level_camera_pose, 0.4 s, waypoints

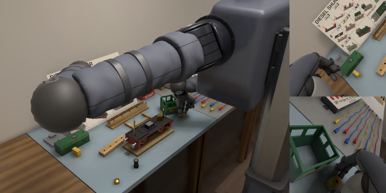R 191 750 1209, 0 100 0, 54 0 84, 24, tips 15 27 124, 23 66 126, 6 67 125, -10 40 66, -21 39 60. L -213 512 810, 0 100 0, 48 0 -88, 32, tips 15 -23 124, 24 -70 125, 6 -70 125, -10 -40 66, -21 -39 59. Base. Camera 774, 0 48 88, 100 0 0
R548687552500600500554500584024t500500500i500500500m500500500r500500500l500500500 L447628452500600500548500412032t500500500i500500500m500500500r500500500l500500500 B500500500

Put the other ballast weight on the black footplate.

R548687552500600500554500584002t500505500i500491500m500492500 L447628453500600500549500413033t500501500
